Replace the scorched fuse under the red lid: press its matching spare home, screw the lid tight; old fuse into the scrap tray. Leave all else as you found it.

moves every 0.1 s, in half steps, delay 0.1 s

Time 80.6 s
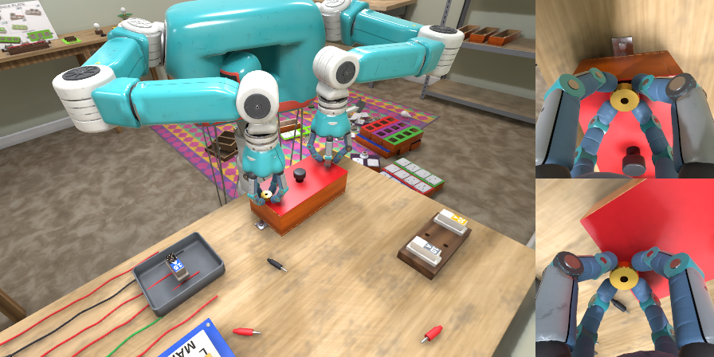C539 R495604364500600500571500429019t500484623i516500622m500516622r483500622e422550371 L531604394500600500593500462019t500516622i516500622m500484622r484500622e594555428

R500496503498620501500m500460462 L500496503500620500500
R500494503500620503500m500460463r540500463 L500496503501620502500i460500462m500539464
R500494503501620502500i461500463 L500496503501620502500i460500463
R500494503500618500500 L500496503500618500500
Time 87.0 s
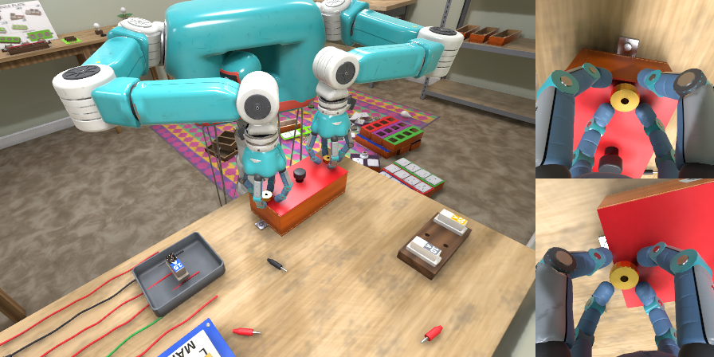C539 R495604364500600500595500470028t500480623i521500623m500521623r479500623e422549371 L531604394500600500600500509028t500520623i521500623m500479623r479500623e594556429

R500498503500510500500t500502500i498500500m500498500r502500500 L500496503500510500500t500498500i498500500m500502500r502500500
R500498503500520500500t500502499i497500499m500498499r502500499 L500496503500520500500t500498499i497500499m500503499r502500499
R498496501500550500500t500516492i479500488m500480489r521500489 L500496503500550500500t500484492i478500488m500522488r521500489
R498496501500584500500t500528482i464500472m500464473r536500473 L500496500500584500500t500474483i465500474m500535474r535500475
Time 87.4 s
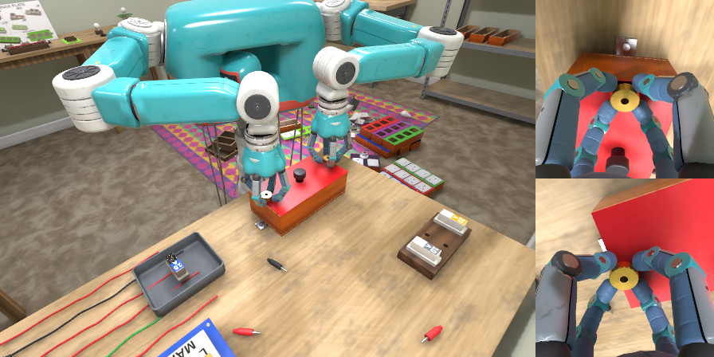C539 R495604364500600500588500452020t500483622i516500622m500517622r482500622e422550371 L531604394500600500599500489020t500517622i516500622m500483622r483500622e594555429

R500496500500606500500t500532475i460500462m500460463r541500462 L500496500500606500500t500472480i463500469m500538468r538500469
R500496500498616501500t500530476i461500463r540500463 L498496501500614500500
R501496502498620501500i461500464m500461464r539500464 L500496503501620502500r536500470
R501494502500620500500 L500496503501620502500
